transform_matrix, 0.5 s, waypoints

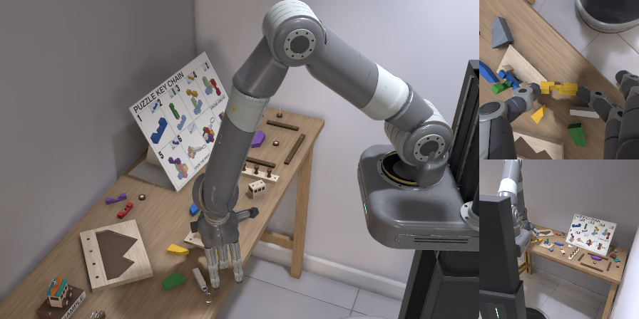R 505 2 67, 2 -33 -94, -27 91 -33, 55, tips 0 -41 176, 30 95 176, 0 37 178, -30 98 175. Base. Camera 408 1078 1164, 3 -80 -60, -100 -4 0
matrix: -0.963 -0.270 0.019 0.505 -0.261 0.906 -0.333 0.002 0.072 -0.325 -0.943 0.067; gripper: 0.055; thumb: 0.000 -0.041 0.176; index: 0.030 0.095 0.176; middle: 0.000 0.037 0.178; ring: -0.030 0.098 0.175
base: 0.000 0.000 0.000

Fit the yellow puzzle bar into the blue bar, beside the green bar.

matrix: -0.854 -0.471 -0.219 0.515 -0.319 0.808 -0.496 -0.020 0.410 -0.354 -0.840 0.081; gripper: 0.040; thumb: 0.000 -0.033 0.175; index: 0.030 0.094 0.176; middle: 0.000 0.026 0.176; ring: -0.030 0.096 0.176
base: 0.000 0.000 -0.001
